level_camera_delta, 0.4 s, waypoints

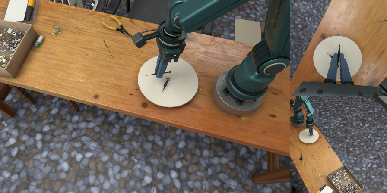R 62 502 341, -9 100 -2, -21 0 98, 7. Camera 1293, 3 89 46, 100 -4 0

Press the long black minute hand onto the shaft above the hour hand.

R501529500500500500499
